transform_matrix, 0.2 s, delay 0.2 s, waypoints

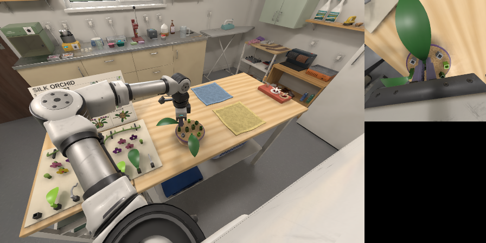R 666 -239 113, -1 0 -100, 92 -39 0, 7. Base. Camera 242 -36 607, 62 -31 -72, -45 -89 0
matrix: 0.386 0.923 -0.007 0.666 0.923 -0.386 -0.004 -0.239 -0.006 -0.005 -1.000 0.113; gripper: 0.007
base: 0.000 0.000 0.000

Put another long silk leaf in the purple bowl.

matrix: 0.386 0.922 0.002 0.666 0.922 -0.386 -0.007 -0.238 -0.006 0.005 -1.000 0.104; gripper: 0.000
base: 0.000 -0.001 0.000
